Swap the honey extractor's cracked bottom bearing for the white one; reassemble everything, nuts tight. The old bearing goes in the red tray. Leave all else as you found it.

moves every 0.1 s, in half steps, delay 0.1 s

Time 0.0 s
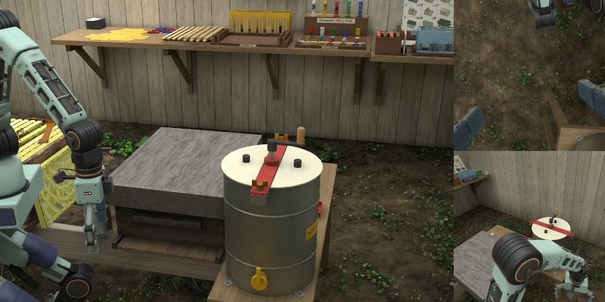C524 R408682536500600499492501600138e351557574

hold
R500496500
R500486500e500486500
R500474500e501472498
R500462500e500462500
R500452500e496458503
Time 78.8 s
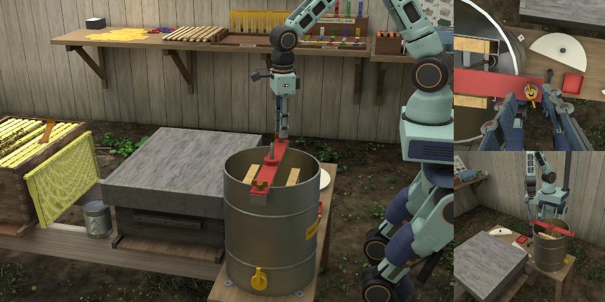C524 R534647631500600500487500599042e603528651

R500502500500536500500
R500502500500584500500
R500500500500610500500
R500500500500618500500
R502500501501620498500
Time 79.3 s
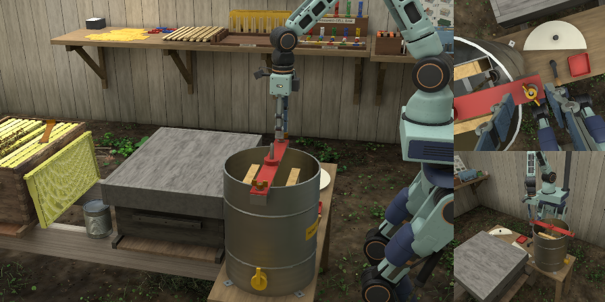C524 R534648631499600500548500588052e603526645

R500500500501620498500
R500500500501618498500
R500500500500618500500
R500500500500618500500
R500500500501618498500
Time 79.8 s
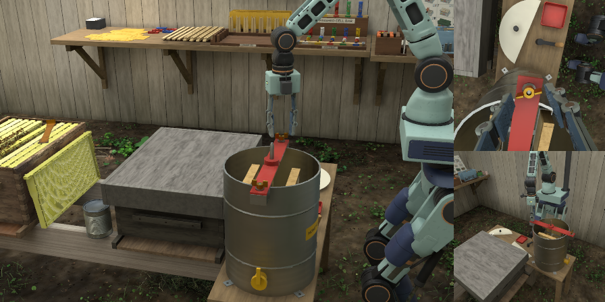C524 R534648631499600500600501494052e603525638

R500500500501620498500
R500500500501620498500
R502500501501618498500
R499502502500620500500
R500502500502618501500
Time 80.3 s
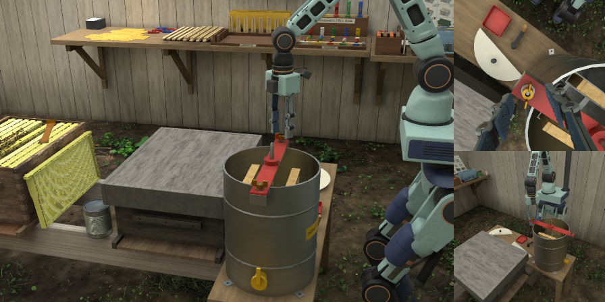C524 R534648631500600500538500407052e603524631

R502500501501618498500
R500500500501620498500
R500500500500620500500
R500500500502618501500
R500500500501620498500
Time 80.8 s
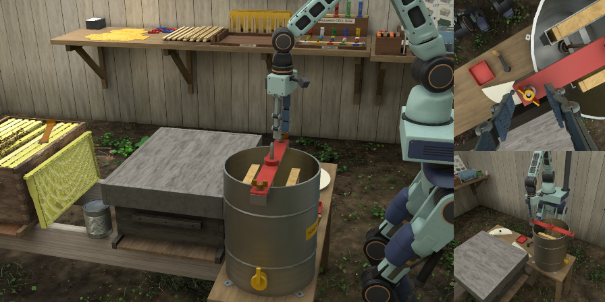C524 R534648631500600500433500426052e603524625

R500502500501618498500
R499502502502620501500
R500500500502620501500
R500500500500620500490
R500500500500618500500
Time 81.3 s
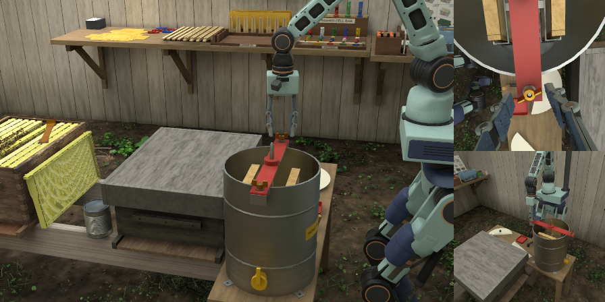C524 R534648631500600500404500528052e602525618

R502500501502618501473
R502500501503618499500
R499500502500618500468
R497500501500582500500
R500500500500536500500
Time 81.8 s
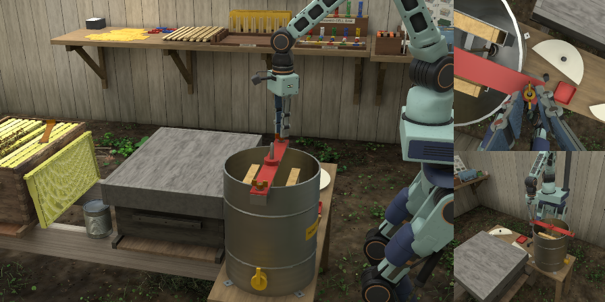C524 R534648632500600500484500599007e601527611

hold
R500500500
hold
hold
R500498500500464500500
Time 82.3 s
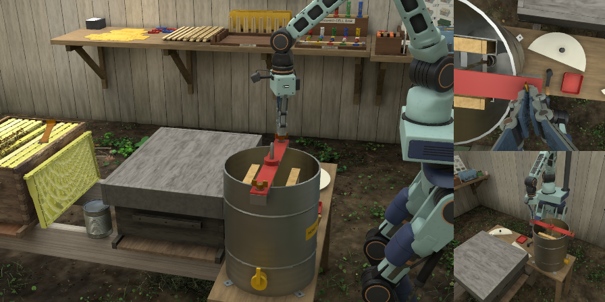C524 R534648631500600500488500599003e601527611

R500498500500416500500
R500496500500388500500
R501496498500380500500
R501496498498380499500
R501496498498380499500
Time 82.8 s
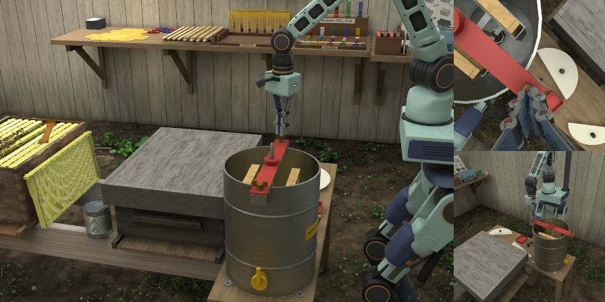C524 R534648632500600501417499556003e602525618

R501496498498380499500
R501496498498380499500
R501496498498382499500
R501496498498380499500
R501496498498382499500
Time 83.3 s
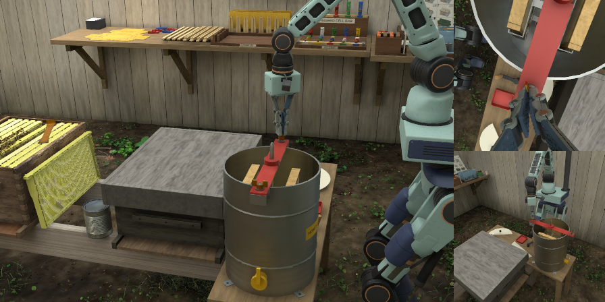C524 R534648632500600501414500449003e603525625

R502496496498380499500
R502496496496382498500
R502496496496382498500
R502496496498380499500
R502496496498380499500
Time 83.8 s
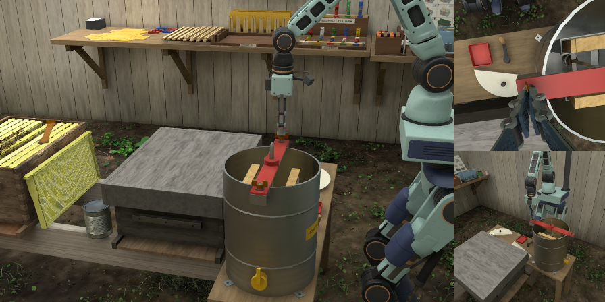C524 R534648632499600500508500400003e603524631

R502496496498382499500
R502496496498380499500
R500496496500380500500
R500496496500382500500
R500496496497380501500
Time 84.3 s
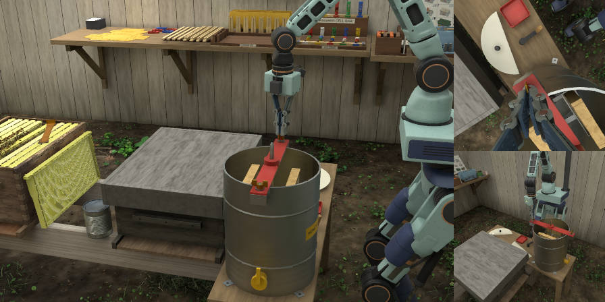C524 R534648632500600501593501464003e603525638

R500496496497380501500
R500496496497380501500
R500494496497382501500
R500494496497380501500
R500494496497382501500
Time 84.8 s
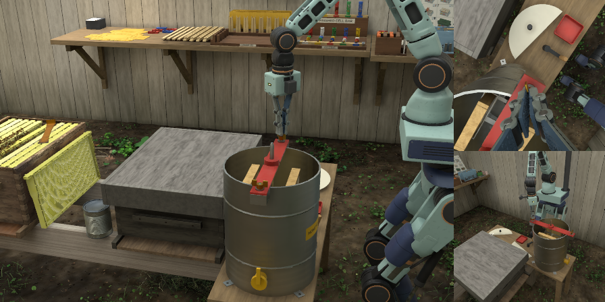C524 R534648632500600501573500568003e603526645

R500494496497380501500e501506525
R498494495497382501500
R498492495497416501500e501510534
R500496496497464501500e501508528
R498494495
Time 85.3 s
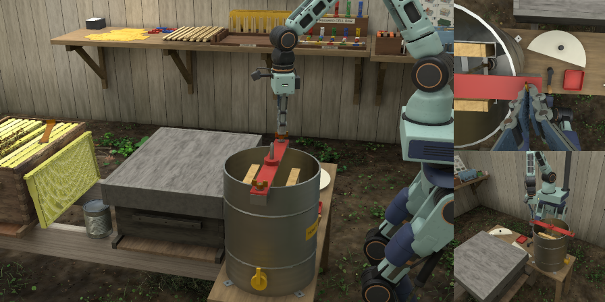C524 R534647632500600501489499599003e603528653

R498488495e505502512
R499482497e507500513
R501482503e508500511
R502486501e506500505
hold
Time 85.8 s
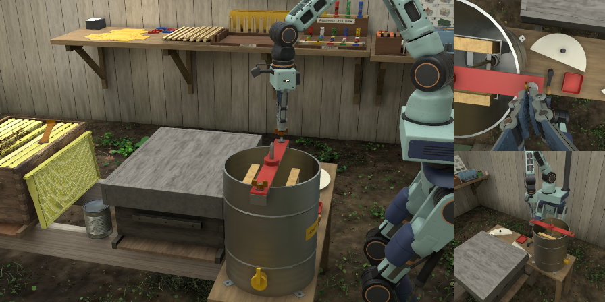C524 R534643631500600500488500599003e605528655

hold
R499476502
R501452507500504500500e521490502
R503446524500512500500e528490512
R501458546500522500500e529492510
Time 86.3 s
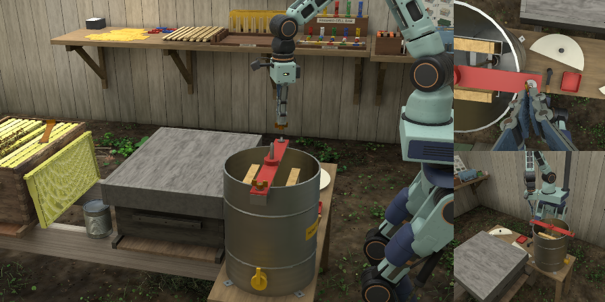C524 R534636632500600500490500599003e610526656

R503484569501538498500
R505512586501556498500
R505526590500570500500
R505530586500576500500
R505540570501576498500
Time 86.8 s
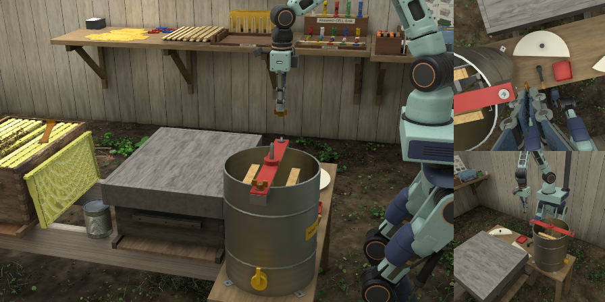C524 R535636653500600500538500593003e613526659

R504552554501574498500
R503570547503580499500
R504584545502590501500
R503592542502594501500
R502592539500594500500
